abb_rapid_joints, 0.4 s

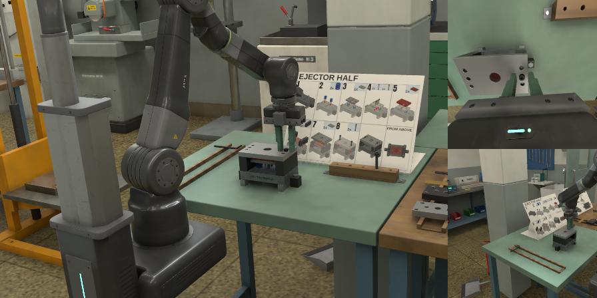R joints 12 27 96 0 57 163, 464 -155 118, 0 0 -100, 8 -100 0, 25. Torso joints 456. Base. Camera -932 -913 652, 78 54 -31, 55 -83 -8
MoveAbsJ [12.1,27.4,95.9,-0.3,56.7,163.5], vmax, fine, tool0;
g_MoveTo 24.9;
Set_torso [455.9];
Set_base [0.0,0.0,0.0];

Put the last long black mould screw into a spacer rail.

MoveAbsJ [14.8,28.3,90.3,-0.2,61.9,148.9], vmax, fine, tool0;
Set_base [0.1,0.1,0.0];
